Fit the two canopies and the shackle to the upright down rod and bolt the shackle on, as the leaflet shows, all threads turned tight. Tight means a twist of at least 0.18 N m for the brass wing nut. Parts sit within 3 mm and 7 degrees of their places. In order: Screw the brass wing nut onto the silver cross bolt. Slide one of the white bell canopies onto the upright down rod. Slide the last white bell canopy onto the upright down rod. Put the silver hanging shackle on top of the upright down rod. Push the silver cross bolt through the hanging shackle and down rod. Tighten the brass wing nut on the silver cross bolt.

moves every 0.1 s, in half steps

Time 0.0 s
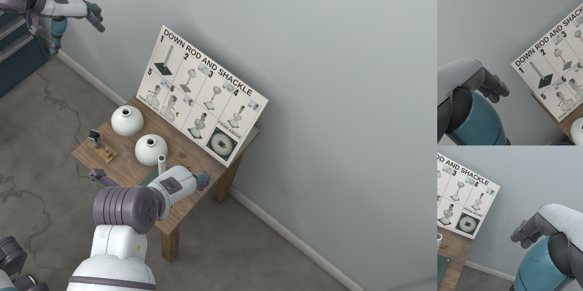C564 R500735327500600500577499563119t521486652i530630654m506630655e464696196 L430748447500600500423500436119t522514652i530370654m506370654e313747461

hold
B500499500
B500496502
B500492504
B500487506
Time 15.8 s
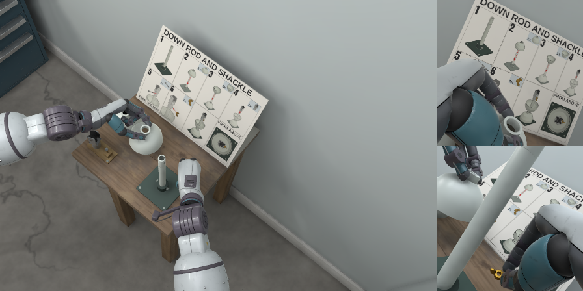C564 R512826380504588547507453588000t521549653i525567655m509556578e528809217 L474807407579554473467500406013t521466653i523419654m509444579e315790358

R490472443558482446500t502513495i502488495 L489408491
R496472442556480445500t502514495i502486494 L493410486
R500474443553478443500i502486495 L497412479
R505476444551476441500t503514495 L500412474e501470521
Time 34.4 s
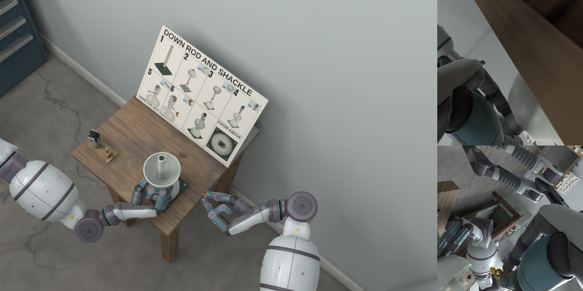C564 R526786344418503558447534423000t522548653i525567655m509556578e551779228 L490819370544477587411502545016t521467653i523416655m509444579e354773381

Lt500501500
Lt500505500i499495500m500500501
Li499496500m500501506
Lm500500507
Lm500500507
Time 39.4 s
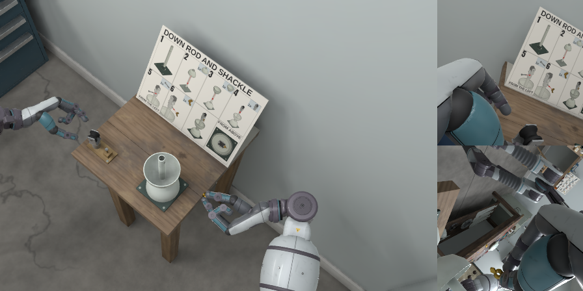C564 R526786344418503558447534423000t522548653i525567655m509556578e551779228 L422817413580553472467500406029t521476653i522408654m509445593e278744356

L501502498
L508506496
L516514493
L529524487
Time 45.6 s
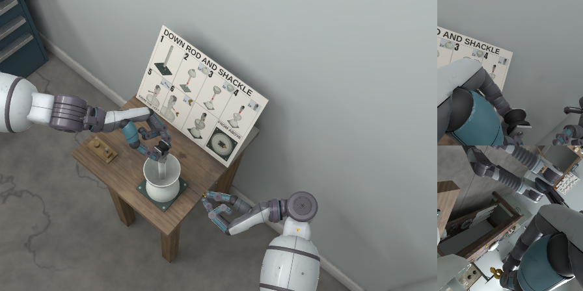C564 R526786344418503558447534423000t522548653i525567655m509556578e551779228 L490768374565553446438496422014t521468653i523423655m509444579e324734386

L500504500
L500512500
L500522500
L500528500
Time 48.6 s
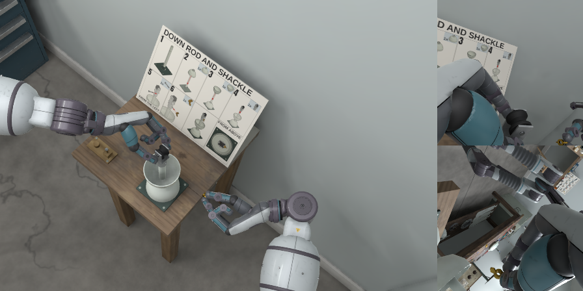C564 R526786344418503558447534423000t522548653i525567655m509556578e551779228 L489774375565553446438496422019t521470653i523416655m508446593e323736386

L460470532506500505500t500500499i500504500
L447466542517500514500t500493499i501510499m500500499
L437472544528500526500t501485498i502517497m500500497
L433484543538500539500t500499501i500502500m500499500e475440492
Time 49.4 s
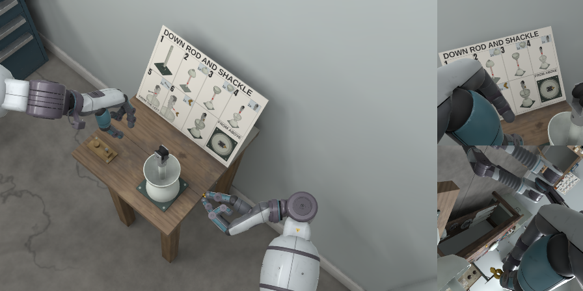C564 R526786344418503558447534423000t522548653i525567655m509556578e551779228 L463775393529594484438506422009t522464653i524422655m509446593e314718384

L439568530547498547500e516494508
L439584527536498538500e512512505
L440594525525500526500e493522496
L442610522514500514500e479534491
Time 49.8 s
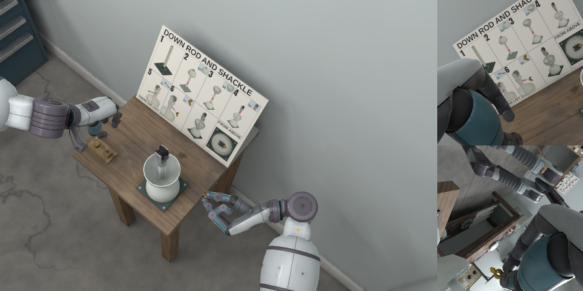C564 R526786344418503558447534423000t522548653i525567655m509556578e551779228 L451790398509600504437509423008t522462653i524421655m509446593e315720384

L449614520e476536488
L463610513
L475598505
L489570501
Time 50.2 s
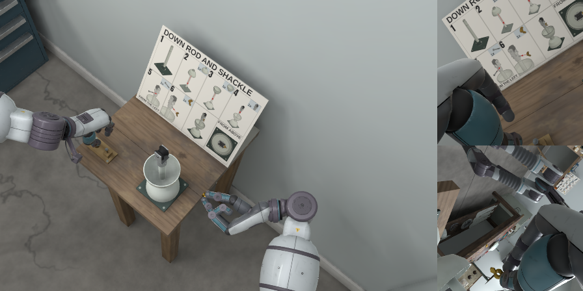C564 R526786344418503558447534423000t522548653i525567655m509556578e551779228 L443811401506600507437509423008t522462653i524421655m509446593e311727382

L496546499
L501520498
hold
hold
hold
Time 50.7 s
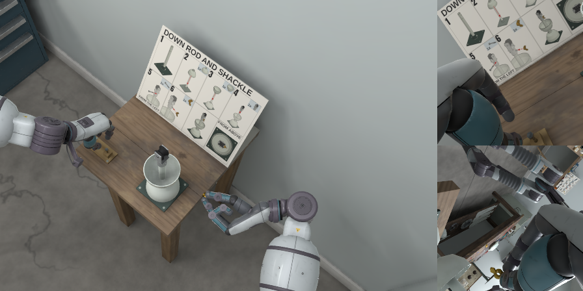C564 R526786344418503558447534423000t522548653i525567655m509556578e551779228 L442817401506600507437509423008t522462653i524421655m509446593e311730382

L500508497
L503516497
L505528494
L508534494t500498500i500501500e516514506
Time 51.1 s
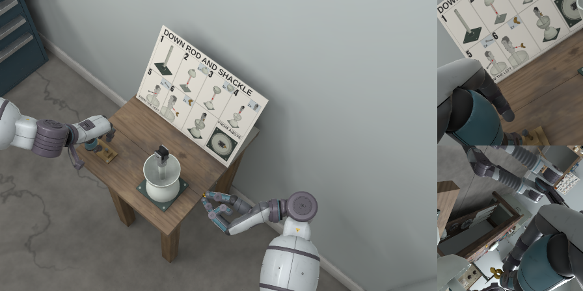C564 R526786344418503558447534423000t522548653i525567655m509556578e551779228 L443821400506600507437509423008t522462653i524421655m509446593e312732382

L506538492t500497499i500503499e521512507
L506532492t500493498i501507498m500500497
L505522494t499498500i500502500m500499500
L503512497500498500500t500499501i500501501m500500501
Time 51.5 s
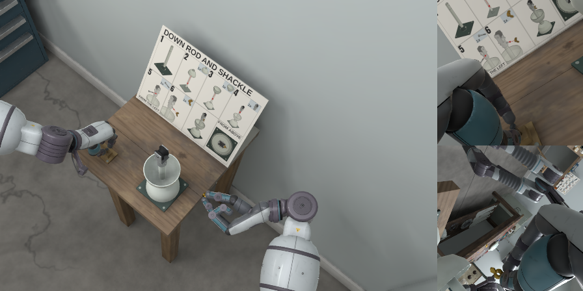C564 R526786344418503558447534423000t522548653i525567655m509556578e551779228 L444827399506600507437509423001t522457652i524426654m509446591e315734383

Lt500499501i500500501
Lt500497500i500503500
Lt500496500i501504500
Lt500498500i501504500
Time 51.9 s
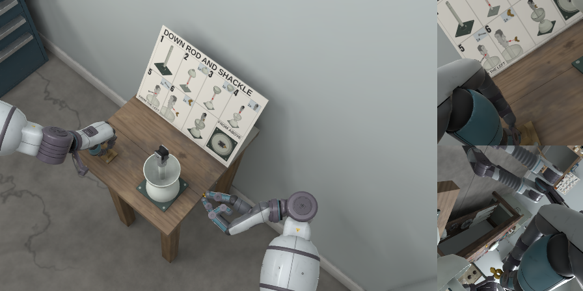C564 R526786344418503558447534423000t522548653i525567655m509556578e551779228 L444827399506600507438509422000t522456653i524428655m509446593e316734383

Lt500501500i500502500
Lt500494498i500505498m500500498
Lt501486496i501511496m500501496
Lt502481494i503515494
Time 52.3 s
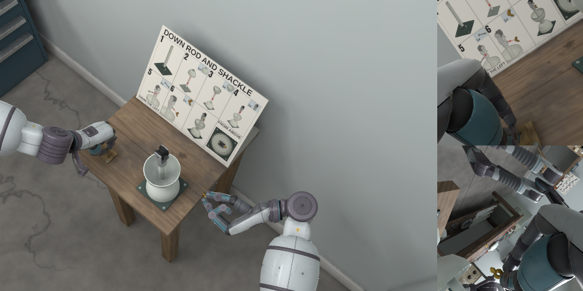C564 R526786344418503558447534423000t522548653i525567655m509556578e551779228 L444827399506600507438509422000t521455653i524430654m509446590e316734383

Lt502483494m500500496
Li503515494m500500496
Lm500500496
Lt504484495m500500496
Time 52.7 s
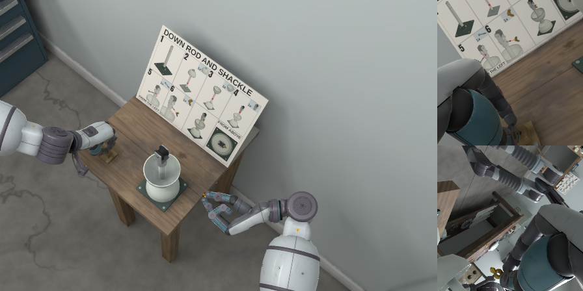C564 R526786344418503558447534423000t522548653i525567655m509556578e551779228 L444827399506600507438509422000t520454652i525430654m509446586e316734383

hold
L500494500m500500496
L500486500
L497468497495500496500m500499497
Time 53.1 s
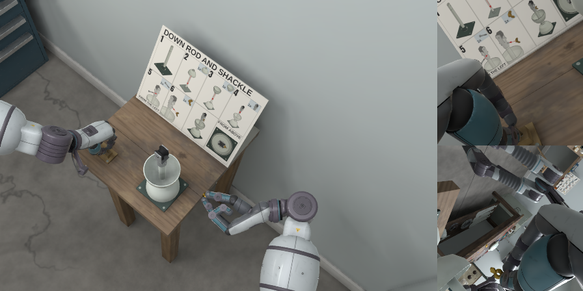C564 R526786344418503558447534423000t522548653i525567655m509556578e551779228 L444826399506600507438509422000t521454653i525430654m509446581e315734383

L492454494491500490500
L486436486481500476500
L481428476470500464500m500499499
L480418471461500452500e401472447
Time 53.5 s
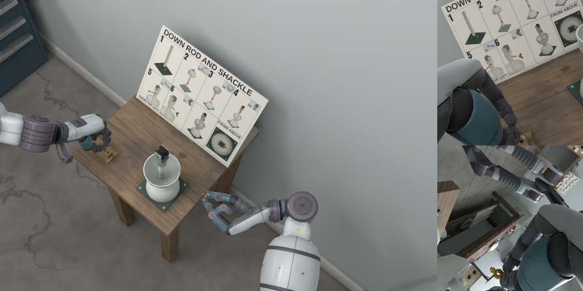C564 R526786344418503558447534423000t522548653i525567655m509556578e551779228 L442813395524597492439508421000t521454653i525430654m509445579e304730378

L486416467455500445500e407476443
L504416467452502439500e426484452
L524424471450502438500e456498469
L545436480449500439500e491508492
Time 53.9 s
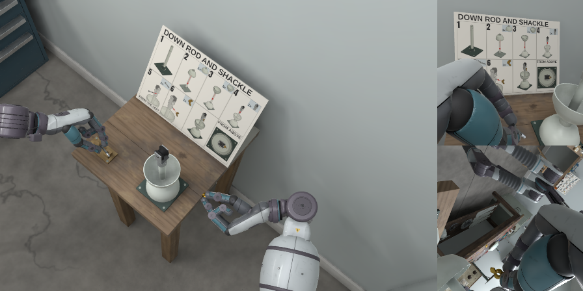C564 R526785344418503558447534423000t522548653i525567655m509556578e551779228 L446795387558573464442507419000t521454653i525430654m509444579e290727369

L560450487450500441500t505483494e515522510
L565468494455500447500
L565482497461500452500
L566488502463500457500
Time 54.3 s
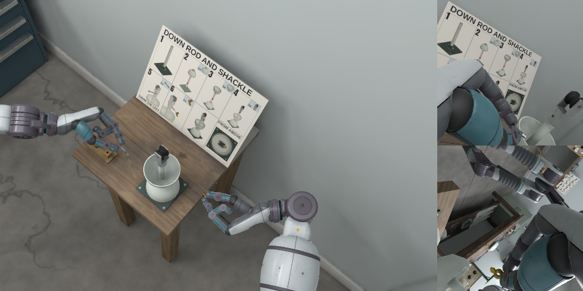C564 R526786344418503558447534423000t522548653i525567655m509556578e551779228 L459787385577536448443503418000t522454653i525430654m509444579e295733372

L573496503465500455500
L578498503466498456500
L571506496471498466500
L553504492481498476500
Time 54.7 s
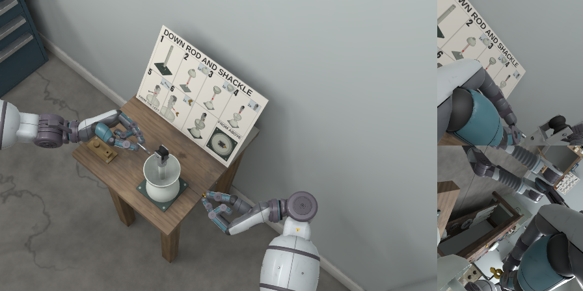C564 R526786344418503558447534423000t522548653i525567655m509556578e551779228 L474785385582504443443500418000t522454653i525430654m509444579e308747377

L532502490
L516502490
hold
hold
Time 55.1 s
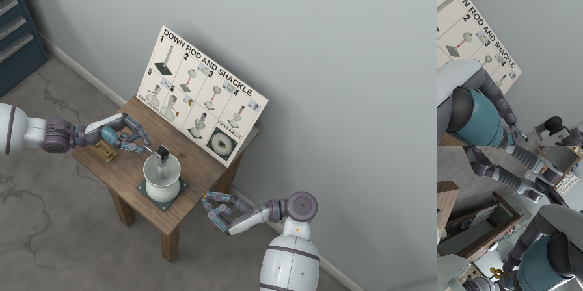C564 R526786344418503558447534423000t522548653i525567655m509556578e551779228 L477786384583500444444501417000t522454653i525430654m509444579e312752378

hold
hold
hold
L503502497498500499500
L505504494497502497500
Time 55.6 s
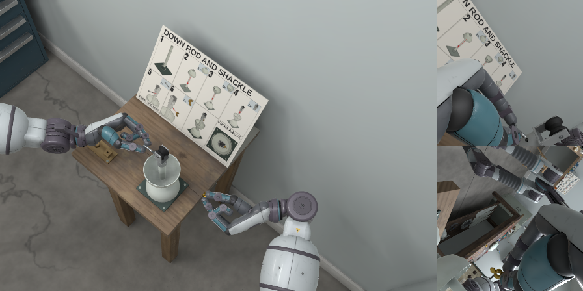C564 R526786344418503558447534423000t522548653i525567655m509556578e551779228 L477786384583500444444501417000t522454653i525430654m509444579e312752378

L506504492
L505502494
L507500495e503498503
L507500495
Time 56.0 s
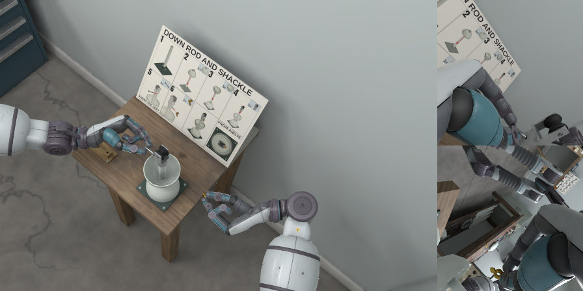C564 R526786344418503558447534423000t522548653i525567655m509556578e551779228 L478786382582499443443500418000t522454653i525430654m509444579e313753378

L507498495
L504500495
hold
hold
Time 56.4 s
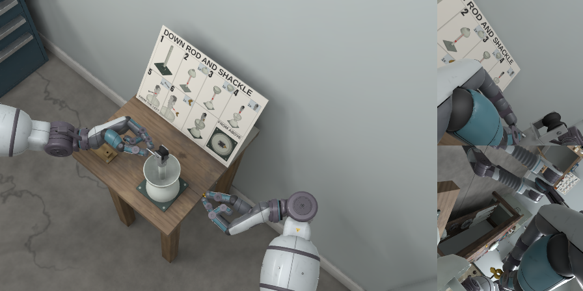C564 R526786344418503558447534423000t522548653i525567655m509556578e551779228 L479786381582499443443500418000t522454653i525430654m509444579e314753378

L500500500
hold
hold
L504500498
L507500495
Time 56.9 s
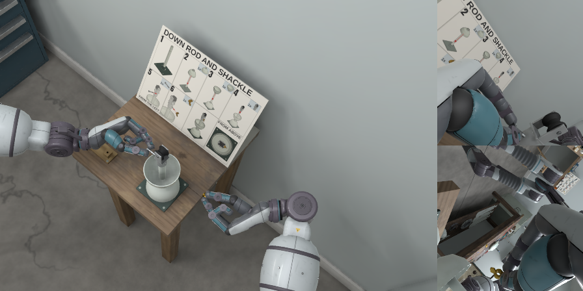C564 R526786344418503558447534423000t522548653i525567655m509556578e551779228 L479786381582499443443500418000t522454653i525430654m509444579e314754378

L508500494
L509500492
L509500492
L509500492
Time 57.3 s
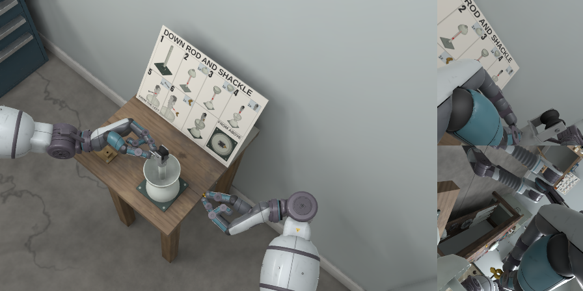C564 R526786344418503558447534423000t522548653i525567655m509556578e551779228 L481786380582499443443500418000t522454653i525430654m509444579e315755378

hold
L503500497
hold
hold
hold
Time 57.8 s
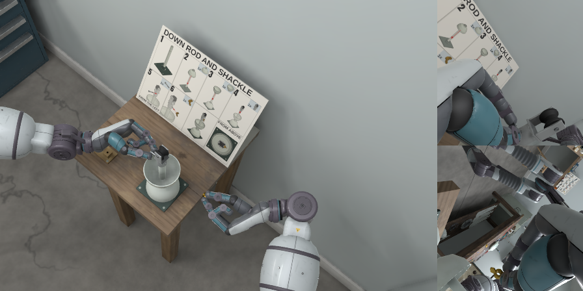C564 R526786344418503558447534423000t522548653i525567655m509556578e551779228 L482786379582499443443500418000t522454653i525430654m509444579e316756378

L503500497
L504500495
L504500495
hold
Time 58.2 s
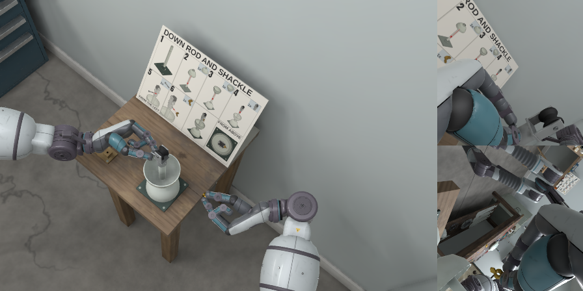C564 R526786344418503558447534423000t522548653i525567655m509556578e551779228 L482786379582499443443500418000t522454653i525430654m509444579e316757378

hold
hold
L504500498
L507500495
L508500494
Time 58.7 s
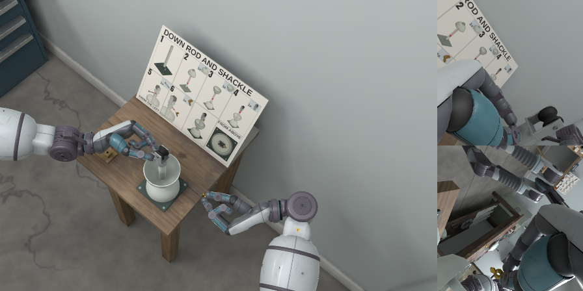C564 R526786344418503558447534423000t522548653i525567655m509556578e551779228 L483786378582499443443500418000t522454653i525430654m509444579e316757378

L508500494
L508498494
L508500494t505483494i501514495
L508500494
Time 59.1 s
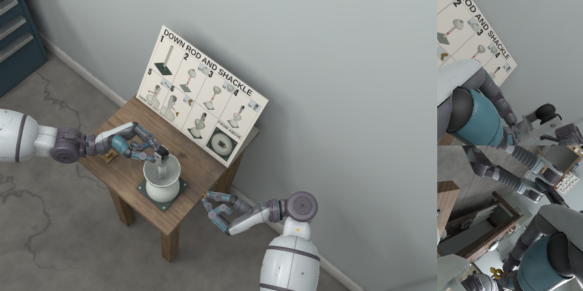C564 R526786344418503558447534423000t522548653i525567655m509556578e551779228 L485786377582499443443500418000t523454653i525430654m509444579e317759378

L508500494
hold
hold
hold
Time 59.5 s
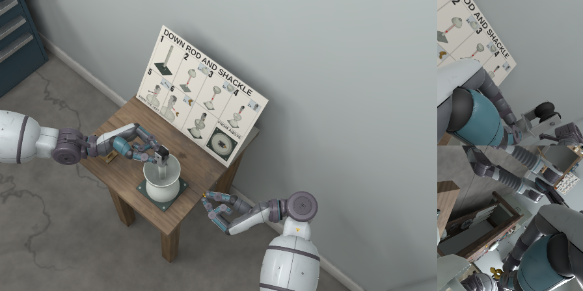C564 R526786344418503558447534423000t522548653i525567655m509556578e551779228 L486786376582499443443500418000t524454653i524429654m509444579e318760378

R491498505504502495500
R480496512509506486500 Lt502484495
R457490524515510473500
R439486533522516461500t502507498i501493497
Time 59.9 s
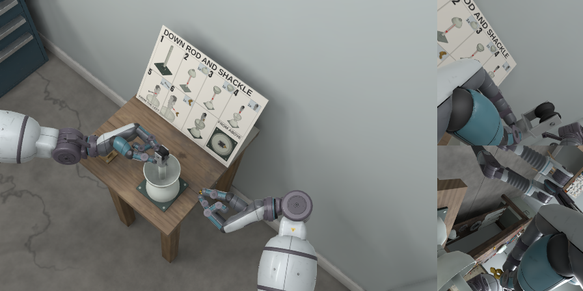C564 R522785347421507561447543426000t522548653i525567655m509556578e552779226 L486786376582499443443500418000t524454653i524429654m509444579e318760378

R423482543527518455500t502508498i501491497
R420484546527520452500t502510497i501490497
R430488543521516463500t502511496i502489496
R447492536516512474500t502513496i502487495
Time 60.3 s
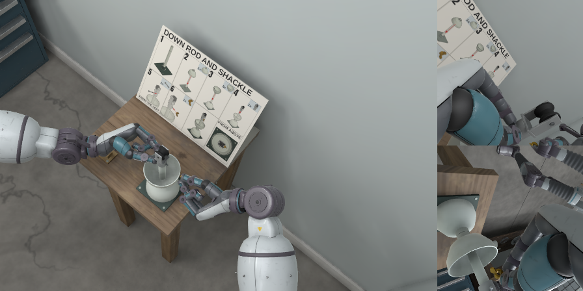C564 R507782356432518571457569442000t522549653i525566655m509556578e553777224 L485786376582499443443500418000t523454653i524429654m509444579e318760378

R467498524507506488500t503514495i503486494
R480500515
hold
Rt502509497i501491497
